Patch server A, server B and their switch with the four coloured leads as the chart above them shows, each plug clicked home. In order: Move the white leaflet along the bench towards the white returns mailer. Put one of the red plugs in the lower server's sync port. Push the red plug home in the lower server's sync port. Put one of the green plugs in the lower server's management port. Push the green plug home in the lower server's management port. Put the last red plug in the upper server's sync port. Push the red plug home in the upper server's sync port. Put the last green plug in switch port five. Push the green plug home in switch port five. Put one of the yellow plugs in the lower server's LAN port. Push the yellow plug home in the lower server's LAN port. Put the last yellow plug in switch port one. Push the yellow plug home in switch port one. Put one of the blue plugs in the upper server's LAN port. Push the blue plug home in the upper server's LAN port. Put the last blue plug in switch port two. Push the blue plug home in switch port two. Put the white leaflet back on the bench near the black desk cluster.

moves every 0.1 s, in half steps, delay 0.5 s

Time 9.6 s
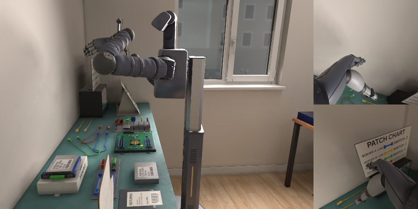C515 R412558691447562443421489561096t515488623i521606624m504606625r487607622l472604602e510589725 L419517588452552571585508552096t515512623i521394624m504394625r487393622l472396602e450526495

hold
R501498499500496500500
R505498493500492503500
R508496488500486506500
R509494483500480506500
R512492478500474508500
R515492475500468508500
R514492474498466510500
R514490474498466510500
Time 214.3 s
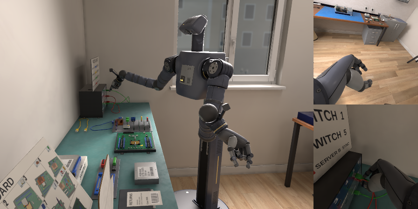C515 R399606769445584499489494599000t515536625i516558627m506543574r490541566l479539559e505587728 L580607442499569428403481483017t515476624i515431625m506457574r491460565l478461559e568615538

Rt501509496i502485495m500500499
R497502494t502523491i505471488m500500497r500500497l500501498
R495502491499498499500t504535483i508461479l501500497
R492502491t504537482i508460478m500500497r500500497l501501497
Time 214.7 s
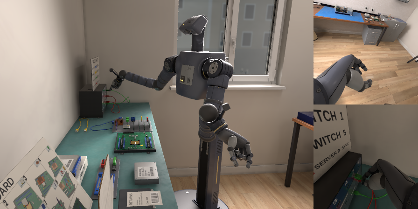C515 R399606770445584499489494599000t515541625i516556627m506543574r490541566l479539559e505587728 L580607442499569428403481483017t515476624i515431625m506457574r491460565l478461559e568615538

R489500491m500500497r500500497l501501497
R486500491m500500497r500500497
R483502494m500500497l500500498
R480502493m500500497r500500497l500500498
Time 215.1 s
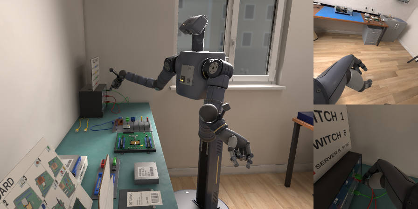C515 R399606769445584499489494599000t515543625i516556627m506543573r490541564l479539558e505587728 L580607442499569428403481483017t515476624i515431625m506457574r491460565l478461559e568615538

R479500492m500500497l500500498
R475500490m500500497r500501497l500501498 L496500498
R472500490m500500497l500501498
R469500490t505535482m500501498
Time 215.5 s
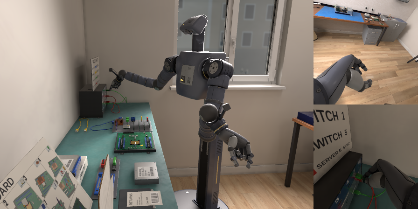C515 R398606769446584499489495599000t515544625i516556627m506543569r490541561l479540555e504586728 L580607442499569428403481483017t515476624i515431625m506457574r491460565l478461559e568615538

R468500489m500501498r499501499l500501499 L493500498
R468500489e490490504 L493500498
Rm500501499r499501499
Rr500501499
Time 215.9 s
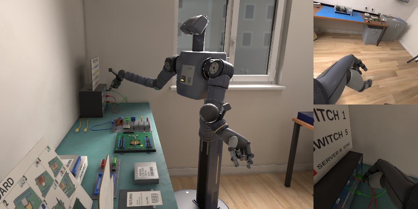C515 R398606769447585499490495599000t515544625i516556627m506543565r490541558l479540552e502585728 L581607442498569428403480483017t515476624i515431625m506457574r491460565l478461559e568615538

hold
hold
R465500489
R462500488
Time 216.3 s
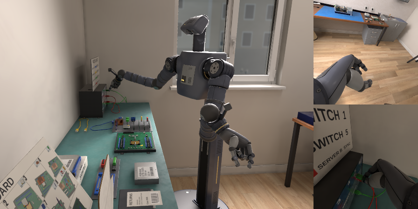C515 R397606769447585499490495599000t515544625i516556627m506544563r490542556l478542551e502584728 L581607442498569428403480483017t515476624i515431625m506457574r491460565l478461559e568615537

R460500486
R458500487
R460500486
hold
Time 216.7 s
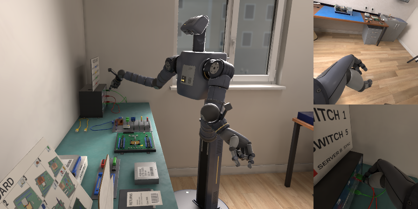C515 R397606769447585499490495599000t515544625i516556627m506545563r490543556l478542551e502584728 L582607442498569428403480483017t515476624i515431625m506457574r491460565l478461559e568615537

hold
hold
hold
R475504488
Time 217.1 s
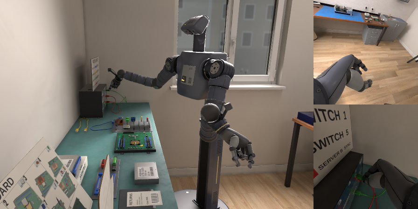C515 R396606769447585499490495599000t515544625i516556627m506545563r490543556l478542551e501584728 L582607442498569428403480483017t515476624i515431625m506457574r491460565l478461559e568615537

R483506491t504528487i507466483m500500501r500500501l500500501
R492506494t502507496i503486494m500499505r500497503l501498503
R497506494t500486499i499510499m500497509r500498505l501497505
R496506496t500480500i499513499m500499506r500498508l500498504
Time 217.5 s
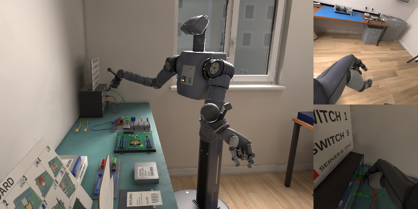C515 R396606769447585500491494599000t514544625i516556627m506545563r490543556l478542551e501584728 L581607442498569428403480483017t515476624i515431625m506457574r491460565l478461559e568615537

R494504497t500477500i499512498l500499503 L493502498
R497500500t500488500i500509498m500500502
R501498504t500497500m500499503r500500502l501500502 L497500500
L497498500
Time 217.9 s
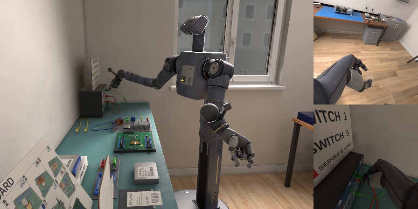C515 R397606769446584499489494599000t514544625i516558627m506544566r490541558l478541553e503585728 L581607442499569428403481483017t515476624i515431625m506457574r491460565l478461559e569615537

R503502503i500498501m500500502l501500502
Ri500497501m500501501l500500502
Rm500501501
R499498499
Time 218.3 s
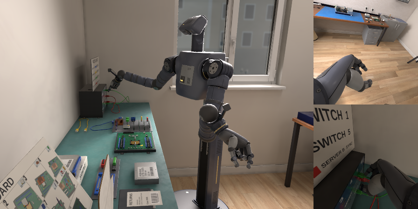C515 R396606768446584498488495599019t515523624i515571624m506543571r490540565l478539557e503586728 L581607442499569428403481483017t515476624i515431625m506457574r491460565l478461559e569615537

R497500497i500499500 L503500500
R497500497 L504500502
hold
hold
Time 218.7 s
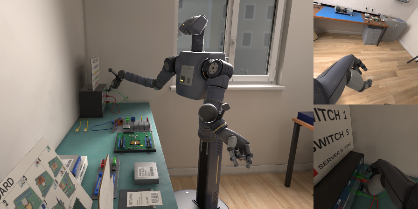C515 R397606769446584498488495599017t515524625i515571625m506543574r490540566l479539559e503586728 L580607442499569428403481483017t515476624i515431625m506457574r491460565l478461559e568615537

hold
hold
hold
hold
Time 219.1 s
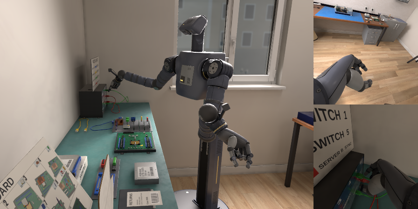C515 R396607769446584498488495599017t515524625i515570625m506543574r490540566l479539559e503586728 L580607442499569428403481483017t515476624i515431625m506457574r491460565l478461559e568615537

hold
hold
R510486499
R520470501
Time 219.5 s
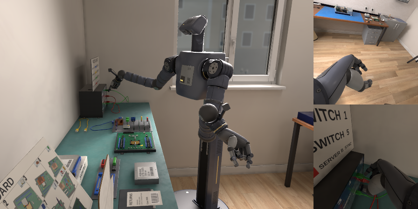C515 R396606769446584498488495599017t515524625i515570625m506543574r490540566l479539559e503586728 L580607442499569428403481483017t515476624i515431625m506457574r491460565l478461559e568615537

R531452499500498500500
R541442492500494500500
R550444465500484503500e546508509
R552456439498474504500e558518504
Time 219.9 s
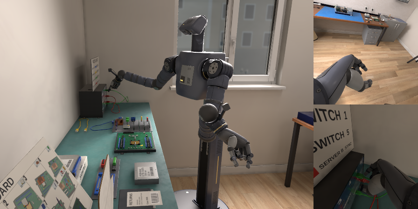C515 R397605769446584498489495599017t515524625i515570625m506543574r490540566l479539559e504586728 L580607442499569428403481483017t515476624i515431625m506457574r491460565l478461559e568615537

R547474419497468506500e555526495
R541488406497466506500e551530488
R534498401496466504500e547528486
R530504399496466504500e542524486
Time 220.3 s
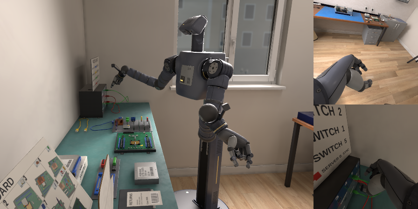C515 R405594765445583495483494598017t515524625i515570625m506543574r490540566l479539559e511587730 L580607442499569428403481483017t515476624i515431625m506457574r491460565l478461559e568615538

R526510398496466504500e537522485
R523514398496466504500e532518484
R516516396494466503500e526516487
R512520397494466503500e519514488
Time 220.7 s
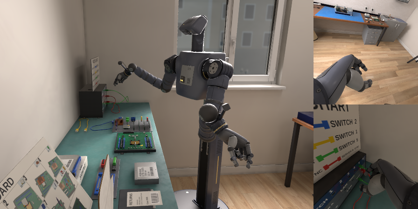C515 R415590745445581480460495592017t515524625i515570625m506543574r490540566l479539559e522592728 L580607442499569428403481483017t515476624i515431625m506457574r491460565l478461559e568615537

R504524398494466503500e513512488
R497528399494466503500e506510489
R493532401494466503500e496508490
R489536402494466503500e489508491
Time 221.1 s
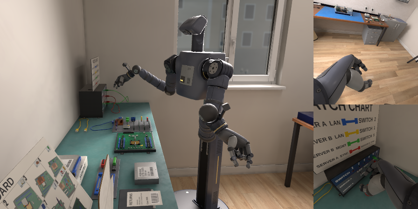C515 R419592725448579467441496581017t515524625i515570625m506543574r490540566l479539559e528596725 L580607442499569428403481483017t515476624i515431625m506457574r491460565l478461559e568615537

R480538404494468503500e478506493
R474540407494468503500
R467540408493466501500
R460542412494466500500
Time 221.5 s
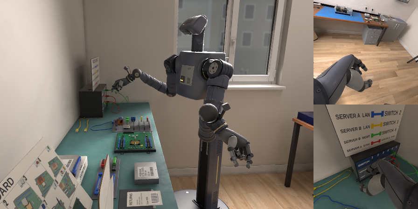C515 R420597702457577452423497564017t515524625i515570625m506543574r490540566l479539559e531598723 L580607442499569428403481483017t515476624i515431625m506457574r491460565l478461559e568615537

R453544416494468500500
R447544418494468500500
R440546422494468500500
R437546425494468500500
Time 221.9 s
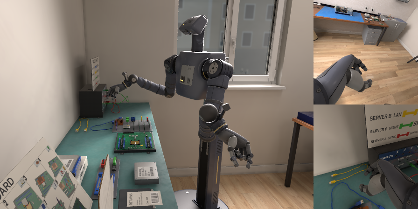C515 R414607678472573438408498539017t515524625i515570625m506543574r490540566l479539559e524600721 L580607442499569428403481483017t515476624i515431625m506457574r491460565l478461559e568615538

R438548427494468500500
R439550428494470500500
R448548437496476501500
R460544450497484500500
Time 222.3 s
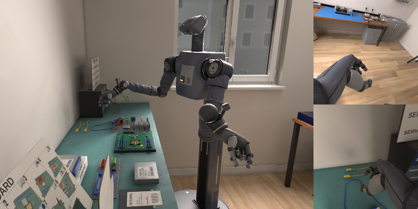C515 R404617659489570430401500515017t515524625i515570625m506543574r490540566l479539559e507599718 L580607442499569428403481483017t515476624i515431625m506457574r491460565l478461559e568615538

R475540464
R487536477
R493528487
R498518491501500501500
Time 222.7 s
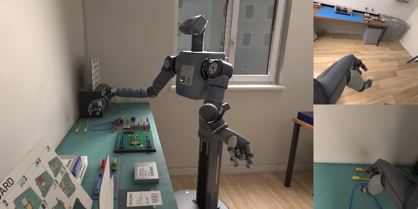C515 R391627644505567426400500493017t515524625i515570625m506543574r490540566l479539559e490599706 L580607442499569428403481483017t515476624i515431625m506457574r491460565l478461559e568615538

R497510497
R499506499
hold
hold
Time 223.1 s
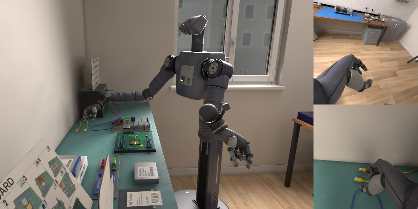C515 R388635638508567426401500490017t515524625i515570625m506543574r490540566l479539559e485600699 L580607442499569428403481483017t515476624i515431625m506457574r491460565l478461559e568615538

hold
R497502494
R495504488
R494508481
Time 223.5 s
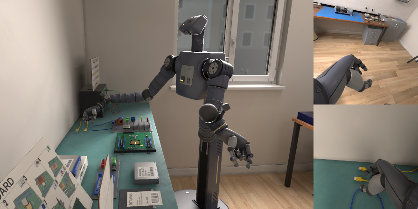C515 R387637637507567427401500490017t515524625i515570625m506543574r490540566l479539559e485601697 L580607442499569428403481483017t515476624i515431625m506457574r491460565l478461559e568615538

R492510477499500499500
R490514474
R488520473500498500500
R491522478
R496522487
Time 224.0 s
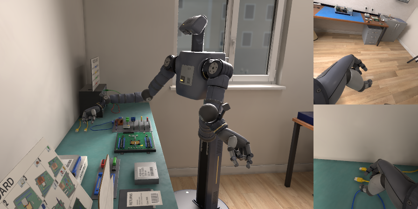C515 R387638635507567426401500490017t515524625i515570625m506543574r490540566l479539559e484602695 L580607442499569428403481483017t515476624i515431625m506457574r491460565l478461559e568615538

R500522494
R500516500
R499510501
R500506500
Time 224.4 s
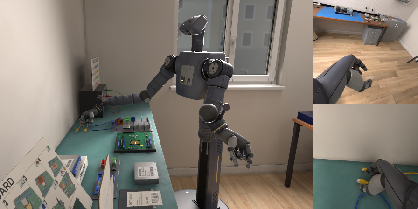C515 R384641630508567426401500489017t515524625i515570625m506543574r490540566l479539559e481602690 L580607442499569428403481483017t515476624i515431625m506457574r491460565l478461559e568615538

R500504500
R500504500
hold
hold
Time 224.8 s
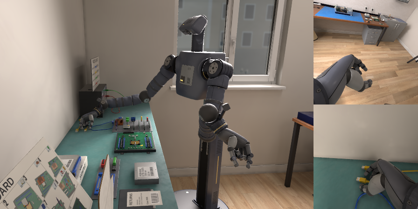C515 R384645629508567426401500489017t515524625i515570625m506543574r490540566l479539559e481602687 L580607442499569428403481483017t515476624i515431625m506457574r491460565l478461559e568615538

Rt500505500i500497500
hold
Rt500506500i500496500
Rt500505500i500496500
Rt500505499
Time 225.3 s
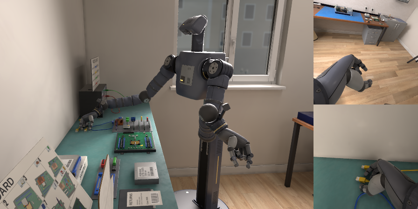C515 R384646629508567426401500489017t515525625i515570625m506543574r490540566l479539559e480603686 L580607442499569428403481483017t515476624i515431625m506457574r491460565l478461559e568615538

Rt500505499i500496500
Rt500505500i500496500
Rt500503500i500496500
Rt499503500i500496500
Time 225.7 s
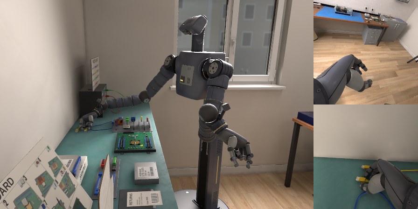C515 R384646629508567426401500489010t515530625i515566625m506543574r490540566l479539559e480603686 L580607442499569428403481483017t515476624i515431625m506457574r491460565l478461559e568615538

Rt500504499i501495499
Rt501516495i502484495m500500498r500501498l500501498
Rt503526489i505474489m500500497r500500497l501500497
Rt503530487i505472487m500500497l501501497
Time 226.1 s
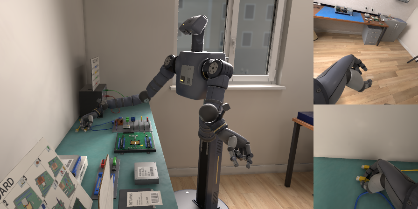C515 R384646629508567426401500489003t516535625i516562625m506543574r490540566l479539559e480603686 L580607442499569428403481483017t515476624i515431625m506457574r491460565l478461559e568615538

Rt503530486i505472486m500500497r500500497l501501498
Ri506471486m500500497r500500497l501500498
Rt503530485i505470485m500500497l500500498
Rt504531485m500500497r500500497l500500498
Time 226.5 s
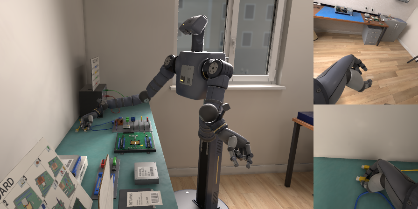C515 R384646629508567426401500489000t515536624i516559625m506544573r490540564l479539558e480603686 L580607442499569428403481483017t515476624i515431625m506457574r491460565l478461559e568615538

Ri506469485m500500497l500500498
Rt504532485i506468484m500500497r500501497l500501498
Rt504532484m500500497l500501498
hold
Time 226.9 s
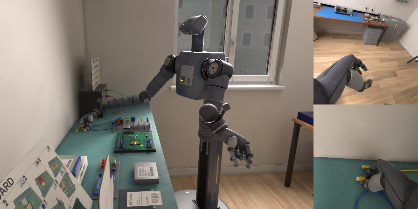C515 R384646629508567426401500489000t515537624i516559625m506544569r490540561l479540555e480603686 L580607442499569428403481483017t515476624i515431625m506457574r491460565l478461559e568615538

Rt504533484i506468483m500501498r500501498l500501498
hold
hold
R500484500m500500499r499502499
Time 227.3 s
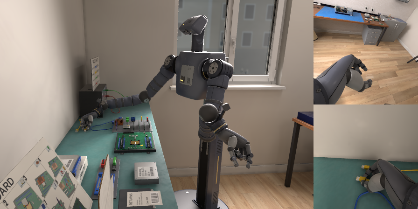C515 R384646629508567426401500489000t515537624i516559625m507544565r490541558l479541553e480603686 L580607442499569428403481483017t515476624i515431625m506457574r491460565l478461559e568615538

R501468501
R503450506500502500500
R508436512500506500500
R521434535500514500500
R536438557499522499500
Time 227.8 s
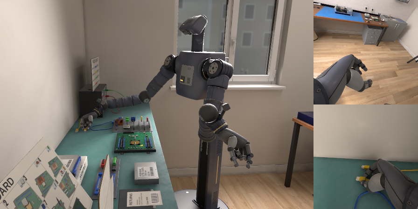C515 R384646629508567426401500489000t515537624i516560625m507545564r490542556l478542551e480603686 L580607442499569428403481483017t515476624i515431625m506457574r491460565l478461559e568615538

R545448570497526500500
R549458574497528500500e574504565
R550468579499530499500e580508552
R549474580500530500500
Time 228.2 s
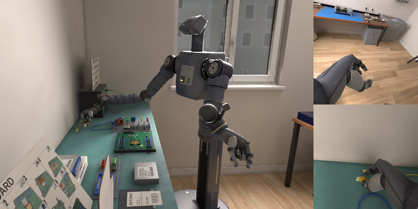C515 R385636630507567426400500491000t514538624i516560625m507545563r490543556l478542551e482601692 L580607442499569428403481483017t515476624i515431625m506457574r491460565l478461559e568615538

R549480583500530500500
R547486584499530499500
R547492584499530499500
R546496585499530499500
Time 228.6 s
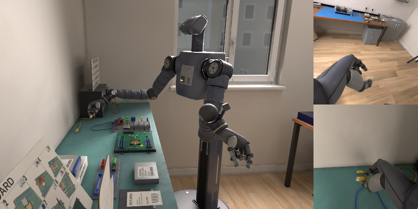C515 R393625644492567426401500510000t514538624i516560625m507545563r490543556l478542551e495601708 L580607442499569428403481483017t515476624i515431625m506457574r491460565l478461559e568615538

R546498588500530500500
R543498588500530500500
R539494589499532499500
R533488589499532499500
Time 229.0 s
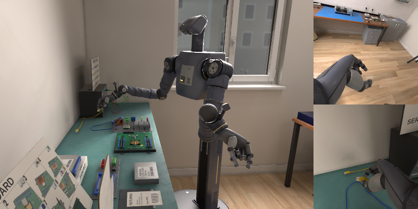C515 R405619665474567430406500535000t514538624i516560625m507545563r490543556l478542551e518604715 L580607442499569428403481483017t515476624i515431625m506457574r491460565l478461559e568615538

R527484589500530500500
R524478589500530500500
R522472589500530500500
R516468588500530500500
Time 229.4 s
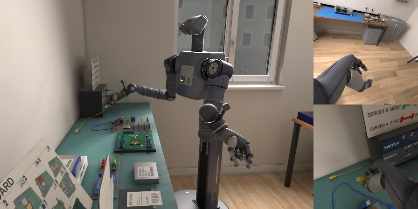C515 R414618684458566438417500556000t513538624i517560625m507545563r490543556l478542551e534606714 L580607442499569428403481483017t515476624i515431625m506457574r491460565l478461559e568615538

R512464587500530500500
R508462585500530500500t508532484e493498507
R506466587500532500500e487496509
R502472588500532500500
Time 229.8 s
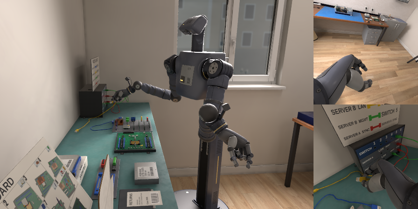C515 R419614701447566447430500571000t513538624i517560625m507545563r490543556l478542551e540606712 L580607442499569428403481483017t515476624i515431625m506457574r491460565l478461559e568615538

R491492585500530500500
R477516578500530500500
R464546555500530500500
R456570529501530499500e449530457
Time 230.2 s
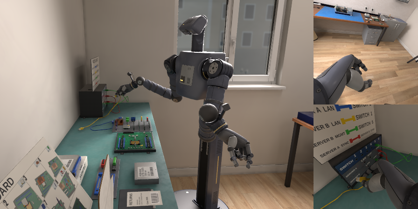C515 R422606721436566460448501585000t513538624i517560625m507545563r490543556l478542551e541606713 L580607442499569428403481483017t515476624i515431625m506457574r491460565l478461559e568615538

R453584508501532499500e446534441
R453584497501530501500
R457576491501520501500
R462564491500510500500
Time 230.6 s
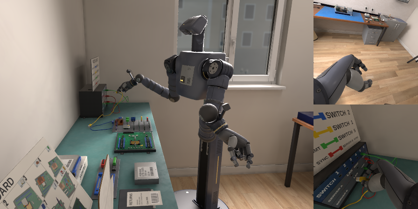C515 R420604740428566476469501595000t514538624i517560625m507545563r490543556l478542551e535607713 L580607442499569428403481483017t515476624i515431625m506457574r491460565l478461559e568615537

R473550495
R482538498
R487526498
R490516498t505532484
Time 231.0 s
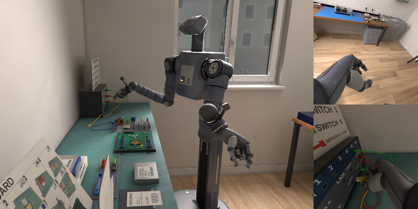C515 R409623745425566494493501600000t514538624i517560625m507545563r490543556l478542551e521615698 L580607442499569428403481483017t515476624i515431625m506457574r491460565l478461559e568615537

R494510500
hold
hold
R500500500
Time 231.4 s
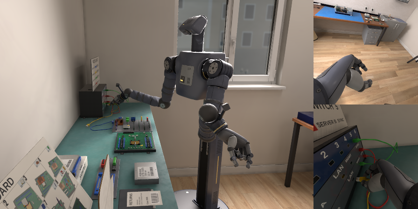C515 R404633744425566496496501600000t514538624i517560625m507545563r490543556l478542551e517616695 L580607442499569428403481483017t515476624i515431625m506457574r491460565l478461559e568615537

Re501498504
hold
hold
hold
